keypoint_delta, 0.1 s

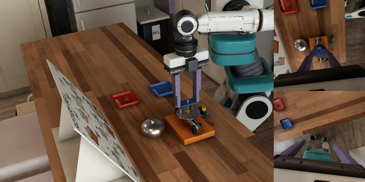R 112 450 1504, 0 100 0, 7 0 100, 128. L 106 593 947, 0 100 0, 93 0 36, 56. Base. Camera 1616, -5 50 87, 100 9 0

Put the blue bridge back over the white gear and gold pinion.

L500506500491499497509499503 B500500500
